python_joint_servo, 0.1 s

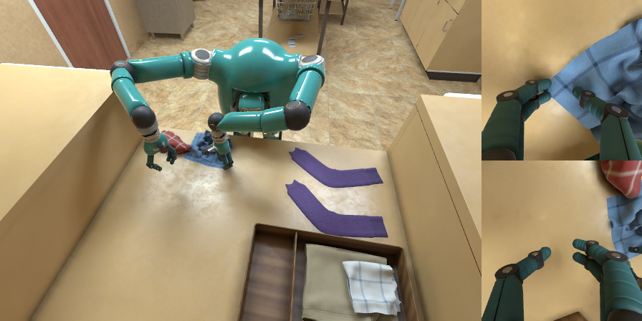R joints 98 76 -75 101 101 -88 -104, 485 -277 136, 0 0 -100, -87 49 0, 33, tips 0 -25 145, 12 25 147, -12 25 146. L joints 110 21 -91 101 -88 73 -33, 344 -87 17, 2 1 -100, -71 -71 -2, 32, tips 0 25 145, 12 -23 146, -12 -24 146. Torso joints 459. Base. Camera 1015 179 878, -62 -17 -77, -21 98 -5
right.servo_j([1.716, 1.325, -1.316, 1.760, 1.762, -1.541, -1.813])
right.gripper.move(0.033)
right.move_thumb(0.000, -0.025, 0.145)
right.move_index(0.012, 0.025, 0.147)
right.move_middle(-0.012, 0.025, 0.146)
left.servo_j([1.925, 0.366, -1.589, 1.764, -1.532, 1.267, -0.573])
left.gripper.move(0.032)
left.move_thumb(0.000, 0.025, 0.145)
left.move_index(0.012, -0.023, 0.146)
left.move_middle(-0.012, -0.024, 0.146)
torso.move(0.459)
base.move(0.000, 0.000, 0.000)

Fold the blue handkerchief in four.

right.servo_j([1.716, 1.324, -1.316, 1.757, 1.762, -1.541, -1.815])
right.move_thumb(0.000, -0.026, 0.145)
right.move_index(0.012, 0.024, 0.146)
right.move_middle(-0.012, 0.024, 0.146)
left.servo_j([1.916, 0.361, -1.596, 1.757, -1.540, 1.261, -0.576])
left.move_index(0.012, -0.024, 0.146)
left.move_middle(-0.012, -0.024, 0.147)
